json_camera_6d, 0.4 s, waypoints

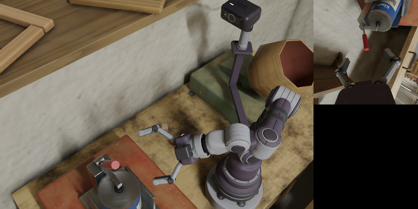R -18 107 639, -85 26 47, 29 96 -1, 88. Camera 825, 0 -65 -76
{"arm": {"position": [-0.018, 0.107, 0.639], "rotation": [0.452, -0.127, 0.883, 0.285, 0.958, -0.009], "gripper": 0.088}}

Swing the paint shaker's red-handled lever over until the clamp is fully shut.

{"arm": {"position": [-0.001, 0.103, 0.630], "rotation": [0.456, -0.125, 0.881, 0.286, 0.958, -0.012], "gripper": 0.092}}
